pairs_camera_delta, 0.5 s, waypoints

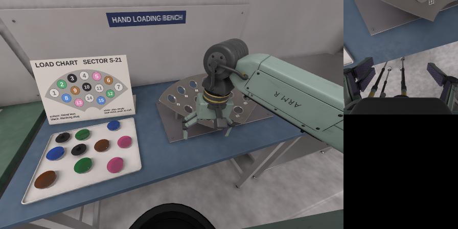R 112 66 440, 0 74 67, 100 1 -1, 120. Base. Head 1 42. Camera 1335, 0 -74 -67

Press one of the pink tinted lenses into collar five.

position x=-22 y=-3 z=+3 rotation rx=+0.0 ry=-0.4 rz=-0.3 | base forward=+0 left=+0 turn_left=+0.0 | head pan=-0.4 tilt=+0.1
